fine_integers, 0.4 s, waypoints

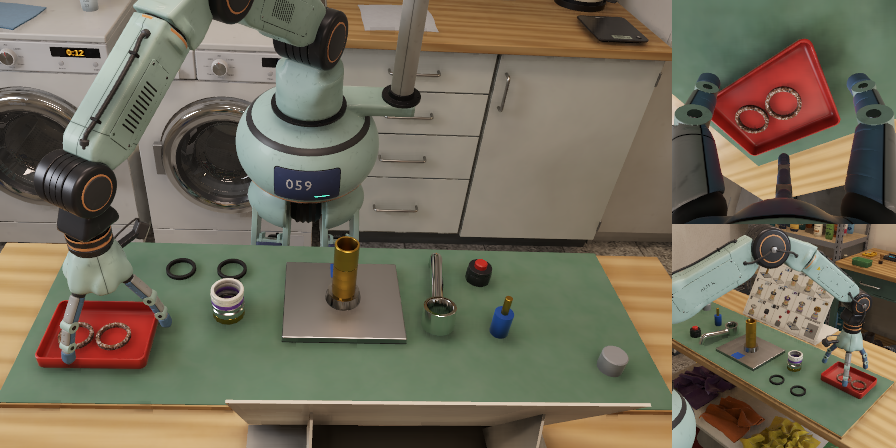R 523 -297 59, -1 -1 -100, 87 50 -1, 142, tips 0 -83 147, 71 41 147, -70 40 147. Base. Camera 1176 -7 764, -79 5 -62, 3 100 5
52313,-29658,5909,-15668,-27136,166,14210,0,-8295,14676,7120,4088,14677,-7030,4042,14685,0,0,0

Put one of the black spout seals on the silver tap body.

51967,-29557,6809,-15312,-27340,168,12414,0,-7038,14659,6033,3496,14675,-6039,3447,14681,-9,-4,0
